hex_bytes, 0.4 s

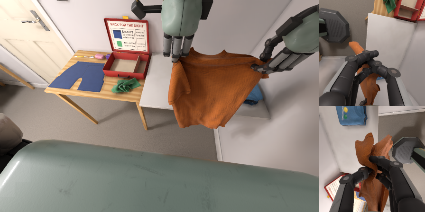R 317 226 286, 2 97 25, -6 25 -97, 3, tips 0 -6 142, 23 3 143, 0 15 147, -23 6 144. L 46 200 303, 2 97 26, 8 -26 96, 0, tips 0 -2 140, 23 6 141, 0 -15 149, -23 6 142. Base. Camera 654, 0 86 51, 100 0 0

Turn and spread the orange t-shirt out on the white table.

80D7F7809800800800FFF8008008008008008008008008008008008007F380A806800800800FFF80080080080080080080080080080080080080F7F5802
